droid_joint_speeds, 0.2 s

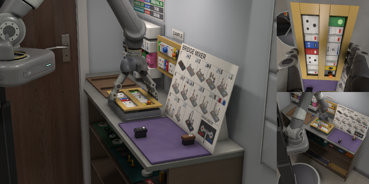R joints -46 37 -3 113 -2 35 -11, 409 344 65, -3 1 -100, 76 65 -2, 152, tips 0 -92 176, 30 88 179, 0 87 178, -30 88 178. Torso joints 855. Base. Camera 1068 -1284 633, -35 89 -30, 93 36 0

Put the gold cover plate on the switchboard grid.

[0.00, 0.07, 0.01, 0.00, 0.02, -0.07, 0.02, 0.08, 0.000, 0.000, 0.000, 0.000, 0.000, 0.000, 0.000, 0.000, 0.000, 0.000, 0.000, 0.000, 0.000, 0.000, 0.000, 0.00]
